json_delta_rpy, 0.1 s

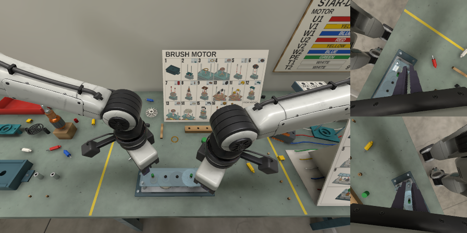R 302 -95 73, 0 0 -100, -83 56 0, 18. L 341 97 72, -1 1 -100, 77 64 0, 8. Base. Head 0 48. Camera 149 0 530, 67 0 -74, 0 -100 0

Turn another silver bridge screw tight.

{"right": {"grip": 0.00}, "left": {"grip": 0.18}}
